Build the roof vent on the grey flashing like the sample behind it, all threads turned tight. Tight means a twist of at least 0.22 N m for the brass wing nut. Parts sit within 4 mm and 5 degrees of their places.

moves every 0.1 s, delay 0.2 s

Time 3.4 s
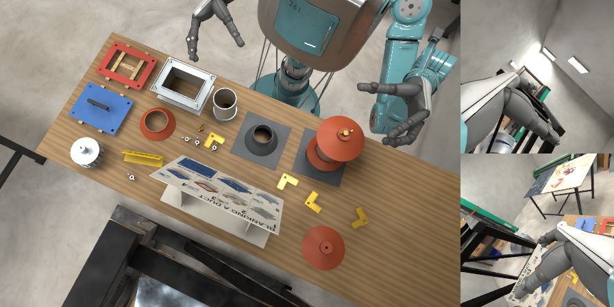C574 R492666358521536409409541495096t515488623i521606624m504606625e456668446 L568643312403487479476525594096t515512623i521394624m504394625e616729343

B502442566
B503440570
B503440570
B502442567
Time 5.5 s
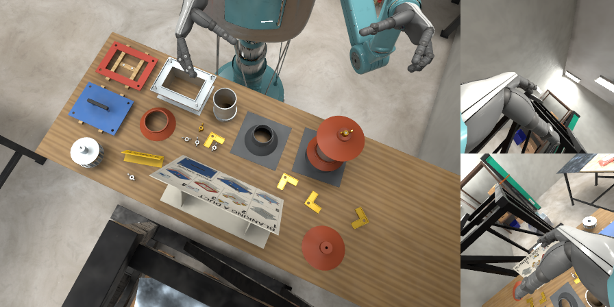C574 R490668354561536429422544456096t515488623i521606624m504606625e419669415 L578643345422487439438525574096t515512623i521394624m504394625e608729394

R529530511515489482500e498518497
R534532516519488477500e496525497
R539531522522487471500e498530497
R541527528527487467500e496534499
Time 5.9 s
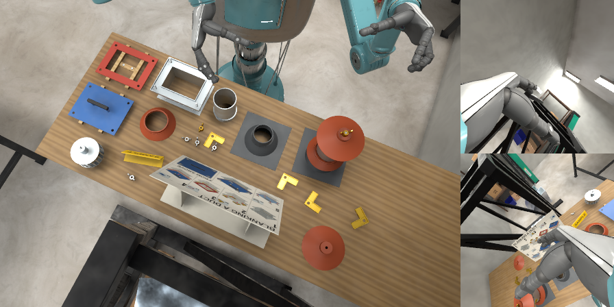C574 R501679358577533445441568457096t515488623i521606624m504606625e418675414 L578643345422487439438525574096t515512623i521394624m504394625e608729394

R540519534531488462500e497538501
R537509536536490458500e497542503
R532498534540492455500e498544506
R523487529544495453500e498546510
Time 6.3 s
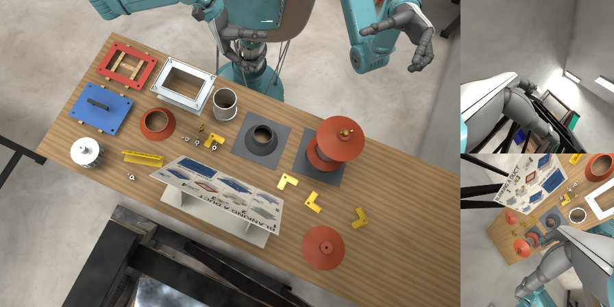C574 R519688372595506469489599487096t515488623i521606624m504606625e417689413 L578643345422487439438525574096t515512623i521394624m504394625e608729394

R512479519549499451500e499548514
R499475506554501450500e500549518
R485477490557503451500e501549522
R472487475560506452500e502548527
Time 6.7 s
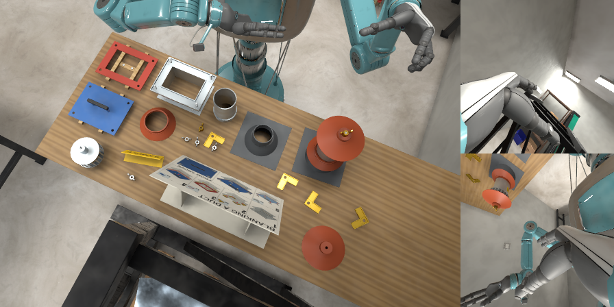C574 R527680382585465462551570550096t515488623i521606624m504606625e417708417 L578643345422487439438525574096t515512623i521394624m504394625e608729394

R463502463562508453500e503546531
R456521456563509455500e504543534
R453542454564510458500
R453563458564511461500
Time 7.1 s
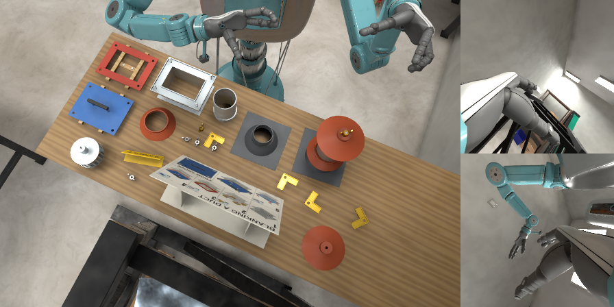C574 R516676372558466426573480566096t515488623i521606624m504606625e417727427 L578643345422487439438525574096t515512623i521394624m504394625e608729394

R457580469563512463500e506532540
R463591483561512467500e507528541
R471596498558511470500e506522540
R478595513555510474500e505517538
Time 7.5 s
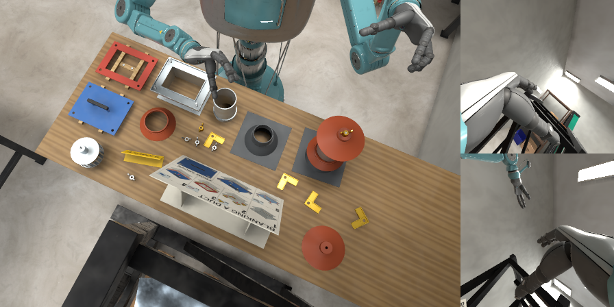C574 R494707353539529413538409487096t515488623i521606624m504606625e418741443 L578643345422487439438525574096t515512623i521394624m504394625e608729394

R485590525551509478500e505514536
R491581534546508481500e505510532
R496569538541507484500e504507528
R499556540536505487500e503505524
